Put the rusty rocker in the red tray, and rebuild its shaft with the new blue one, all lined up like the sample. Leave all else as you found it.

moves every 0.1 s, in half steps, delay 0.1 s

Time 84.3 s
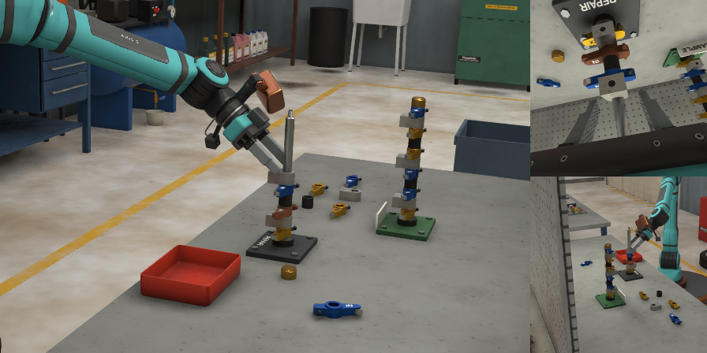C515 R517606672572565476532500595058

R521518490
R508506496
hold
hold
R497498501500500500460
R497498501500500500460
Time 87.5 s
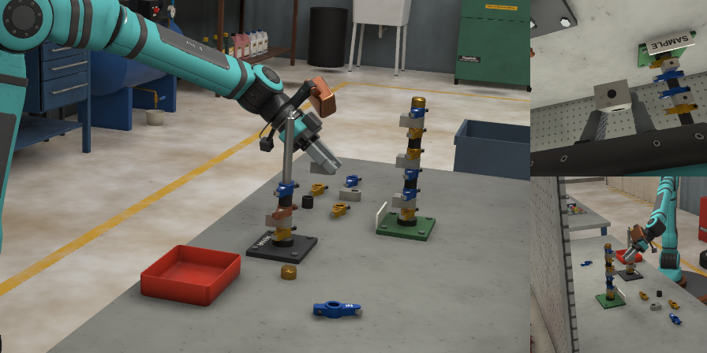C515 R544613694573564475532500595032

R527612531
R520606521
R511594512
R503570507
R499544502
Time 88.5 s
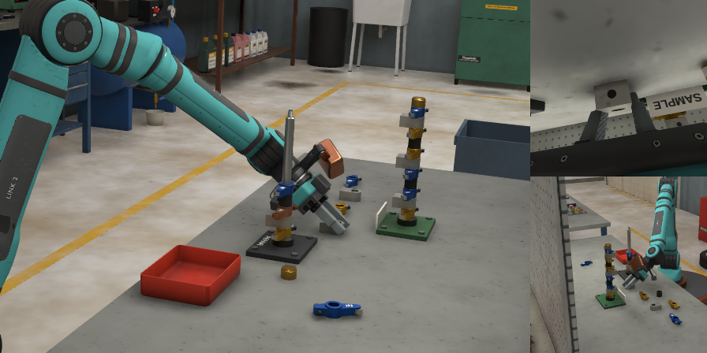C515 R551645700573564476532500595032

hold
R498496499
R496490499
R492476502
R482456502
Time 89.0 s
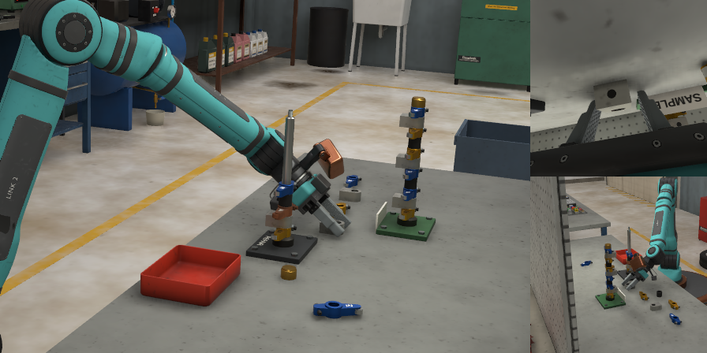C515 R551645700573564476532500595055

R468432505
R452414503500500500540
R436406502500500500540
R425408497500500500540
R421410495500500500522
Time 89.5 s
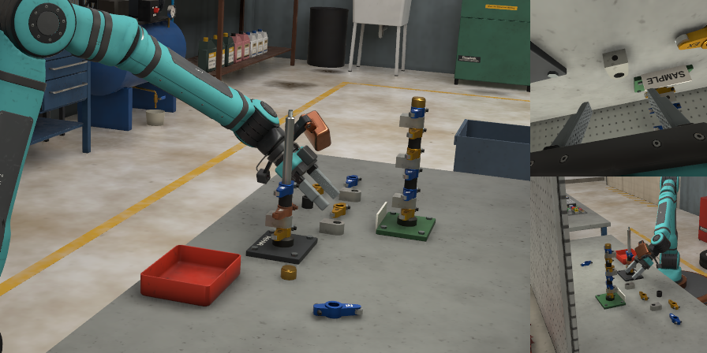C515 R541628701573564476532500595093

R420412493
R419412490
R416416484
R417430462
R424450438
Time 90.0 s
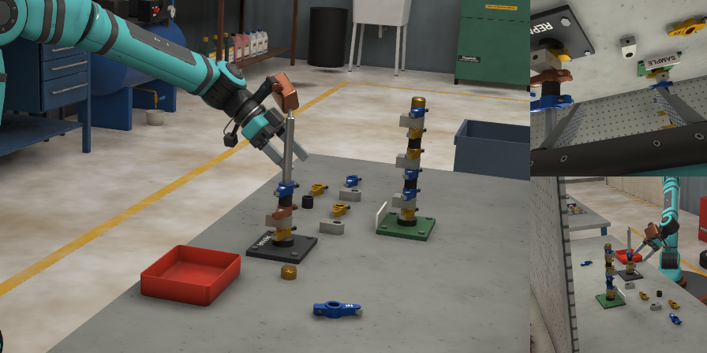C515 R522608698573564476532500595104

R435476414
R452498401
R467518400
R486530408
R515540433
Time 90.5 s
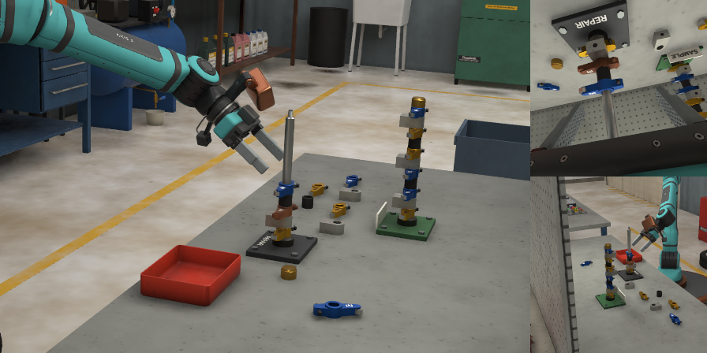C515 R510606678573564476532500595104

R536542459
R539536478
R528524488
R513512495
hold
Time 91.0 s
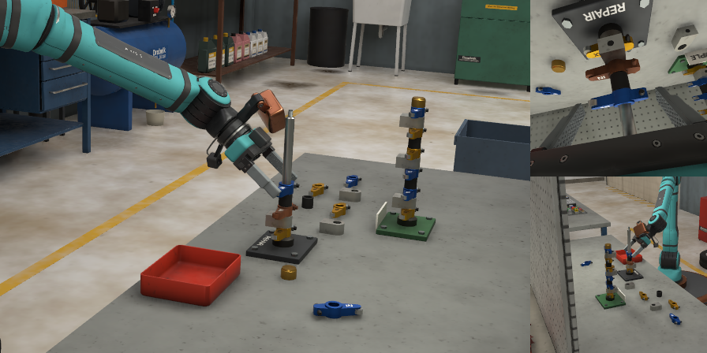C515 R517615670573564476532500595104

hold
hold
R498496499500500500460
R498496499500500500460
R498496499500500500460
R497498501500500500490
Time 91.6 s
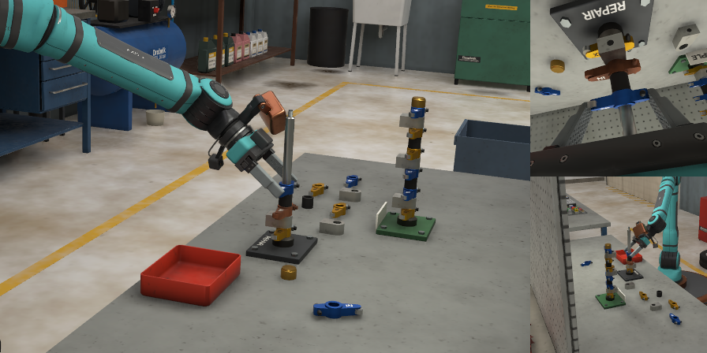C515 R518615669573564476532500595082

R496492499500500500490
R496474499500500500490
R497448501
R497416501
R497392501
R497378501
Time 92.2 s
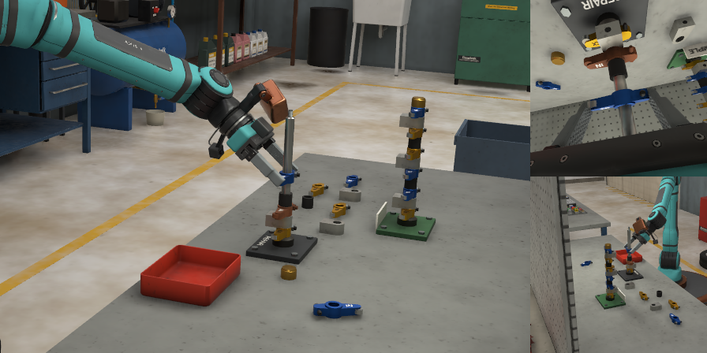C515 R518607670572565475532500595082

R497372501
R497370501
R496372502
R493378507
R487406520
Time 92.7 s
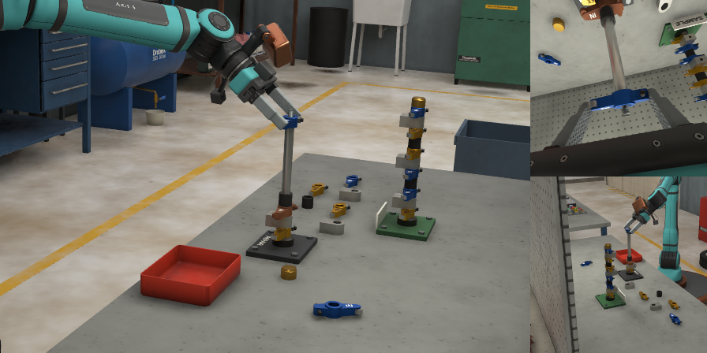C515 R517578670572565476532500595082

R477476540
R472548559
R473592568
R479600570
R490602568
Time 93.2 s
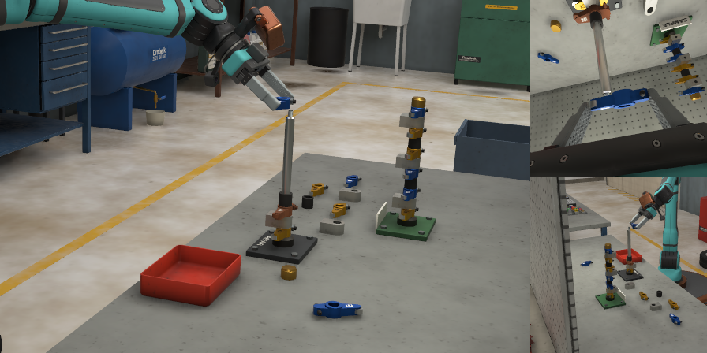C515 R513576680573564475532500595082

R504602568
R518604566
R529600563
R537598559
R540598559
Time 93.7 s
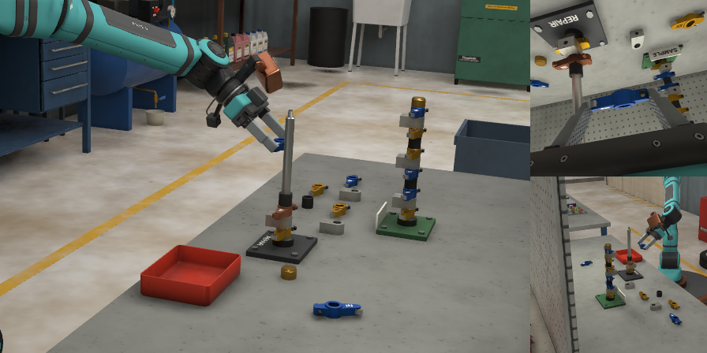C515 R515601696572564475532500595082

R542598560
R540598559
R538600557
R535600552
R525598538
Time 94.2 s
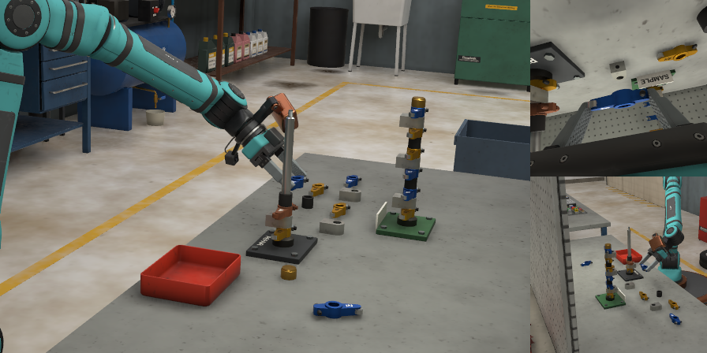C515 R526625709572564475532500595082

R516588523
R506566509
R501544503
hold
R497506501
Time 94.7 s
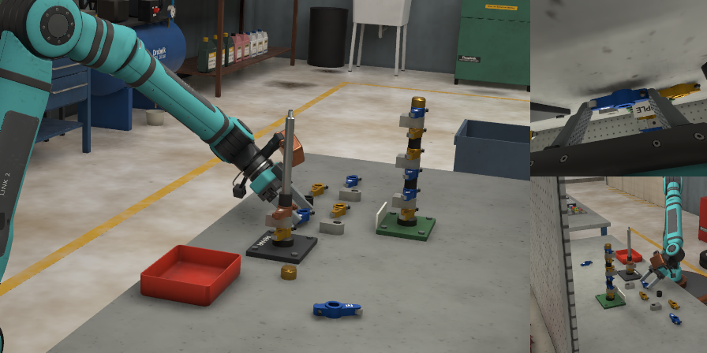C515 R530644715573564475532500595082

hold
hold
R498498499500500500520
hold
R498498499
hold
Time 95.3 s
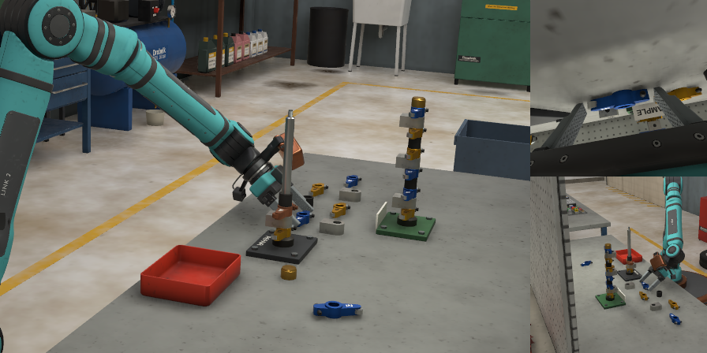C515 R530645715573564476532500595102

R496492499
R489476502
R480456501
R462434491
R448422474500500500460
R434426448500500500460
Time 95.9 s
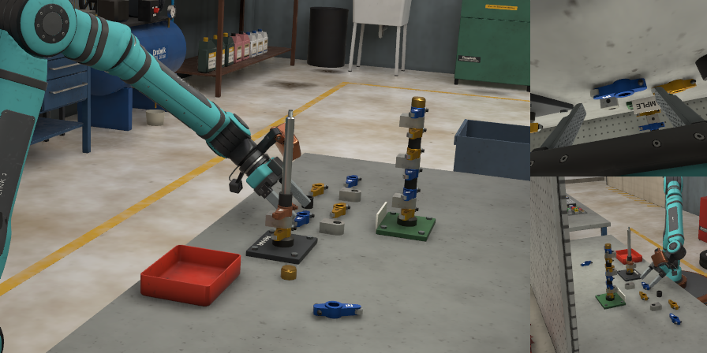C515 R527639715573564476532500595102

R433438425500500500462
R444444408
R457444400
R468444395
R476446394
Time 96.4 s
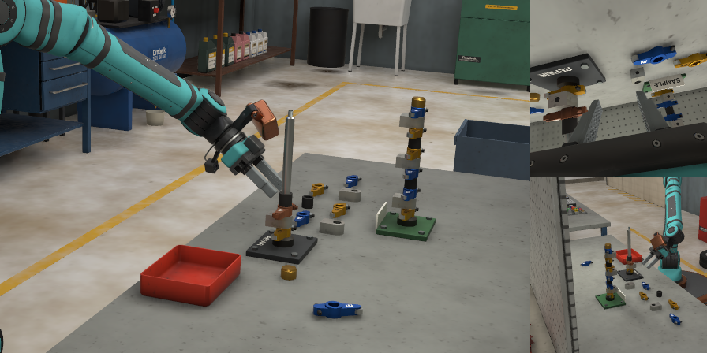C515 R513624698573564476532500595052

R483452394
R495468405
R521498427
R539524454
R543534473
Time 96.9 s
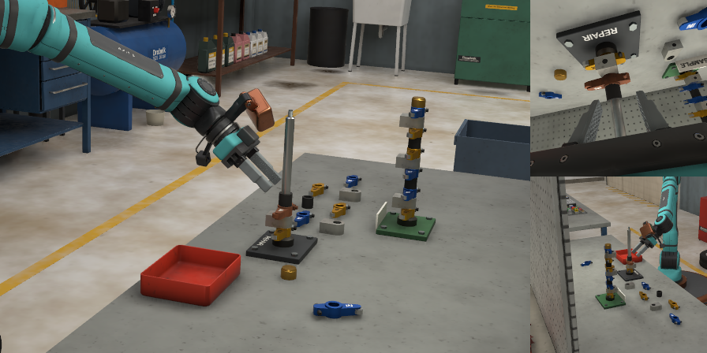C515 R512616675573564476532500595052

R531524487
R514512493
hold
hold
hold
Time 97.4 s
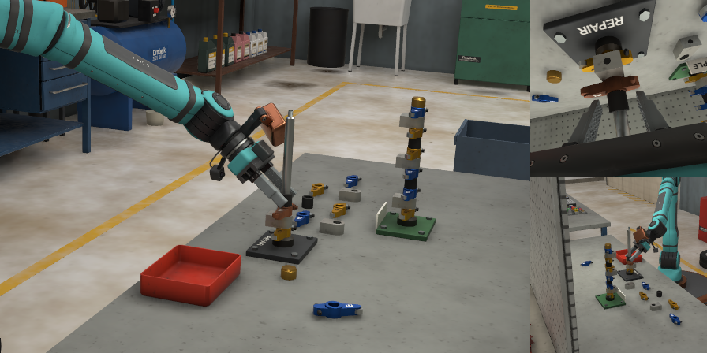C515 R518622671572565476532500595052

R497498501500500500460
R497498501500500500460
R497496501501500498460
hold
hold
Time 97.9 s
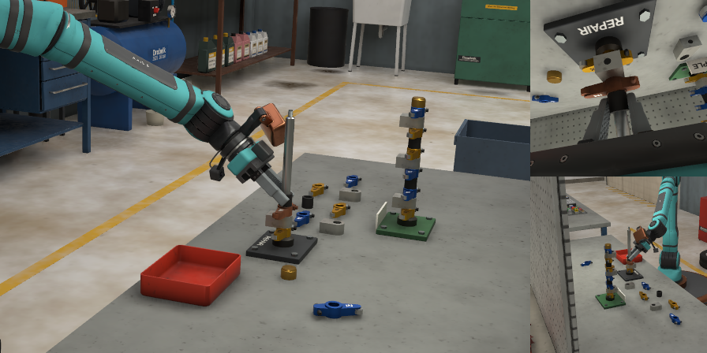C515 R518622671573564476532500595026

R498484499
R498464499
R497434501
R497406501
R497386501
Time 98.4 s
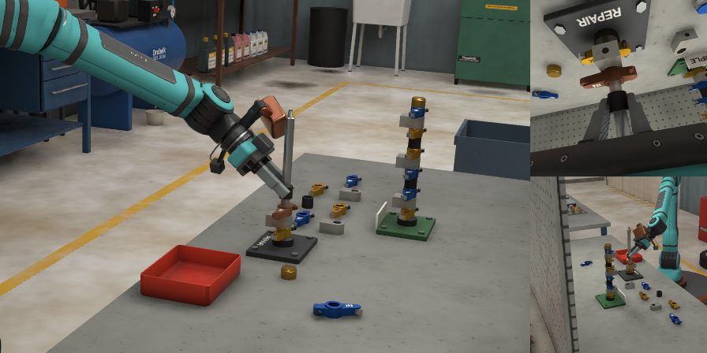C515 R518616671573564476532500595026

R497376501
R497372501
R497372501
R497374501
R497374501
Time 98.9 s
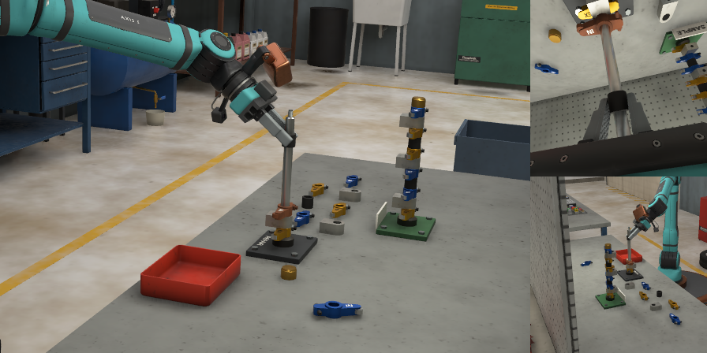C515 R518588671573564476532500595026

R493402522
R486446549
R485510565498500499500
R485562565
R485598557
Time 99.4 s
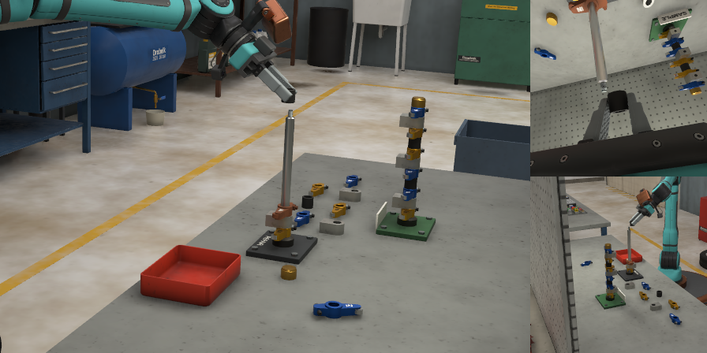C515 R517571679573564476532500595026

R486608556
R485608553
R484608555
R484608555
R486606556
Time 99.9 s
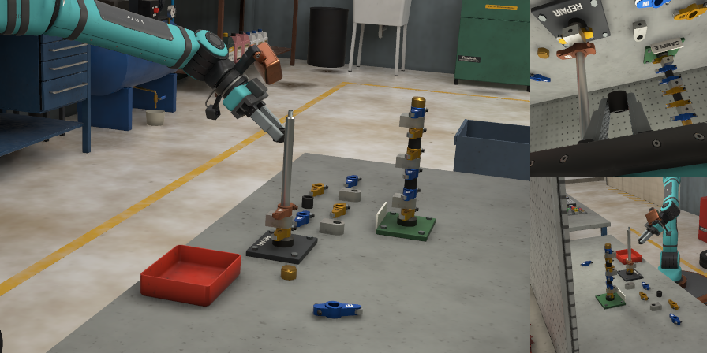C515 R514596692573564475532500595026

R486608556
R486608556
R485608553
R487608551
R489604541
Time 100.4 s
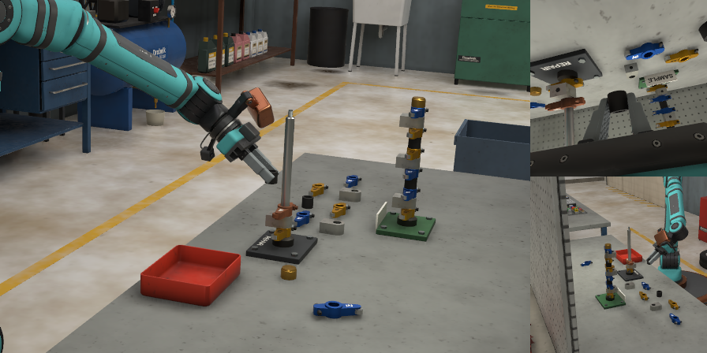C515 R511622705573564475532500595026

R491598528
R494578513
R495558504
R497530501
hold
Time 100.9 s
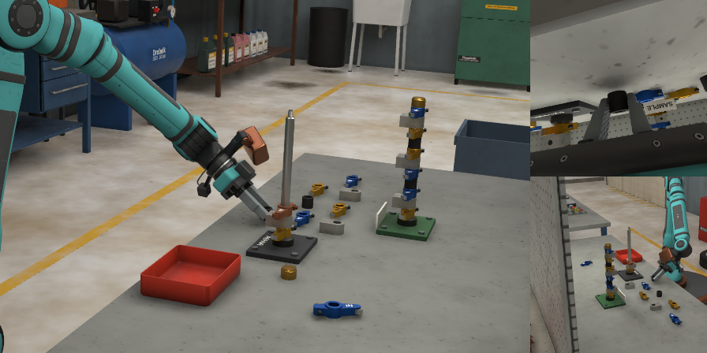C515 R510643711573564476532500595026

hold
R498498499500500500523
hold
hold
hold
